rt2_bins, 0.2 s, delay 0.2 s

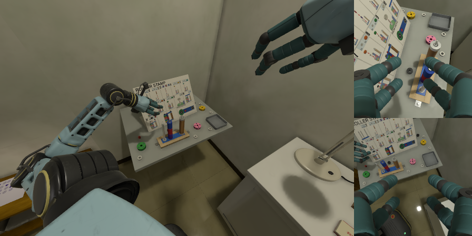R 448 76 532, 42 50 -76, 76 -65 0, 42, tips 19 -29 131, 19 29 131, -19 29 131, -19 -28 131. L 417 452 247, 75 -9 -65, -11 -99 1, 32, tips 19 24 131, 19 -24 131, -19 -24 131, -19 24 131. Base. Head 40 41. Camera 116 57 606, 57 49 -66, 65 -76 0

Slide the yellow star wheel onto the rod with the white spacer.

0 128 128 128 128 128 128 160 128 128 128 128 128 128 128 128 128 128 128 128 144 122 145 130 154 134 182 128 128 128 128 128 128 128 128 128 128 128 128 128 128 128 128 128
